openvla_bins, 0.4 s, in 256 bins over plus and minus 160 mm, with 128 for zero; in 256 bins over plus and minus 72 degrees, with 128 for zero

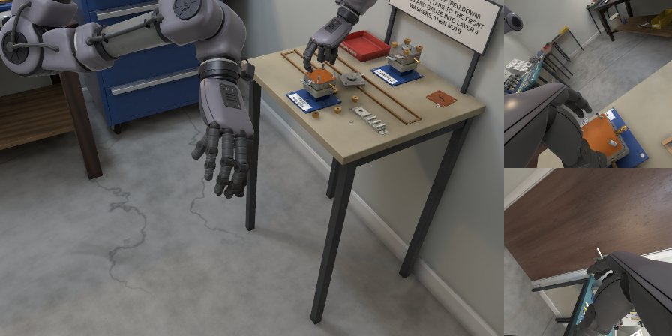R -58 4 757, -38 87 31, 56 49 -67, 96, tips 15 -12 123, 26 105 124, 5 106 125, -16 106 122, -40 102 103. L 199 -302 1382, -2 75 66, 87 -31 38, 67, tips 15 -6 124, 24 -87 126, 5 -88 125, -11 -40 66, -27 -38 60. Base. Camera 797, 3 -75 -66

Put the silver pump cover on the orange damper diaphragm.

128 128 128 128 128 128 255 128 128 128 128 128 128 128 128 128 128 128 128 128 128 128 128 127 127 128 128 128 177 128 128 128 128 127 128 128 129 128 128 128 128 128 128 128 128 128 128
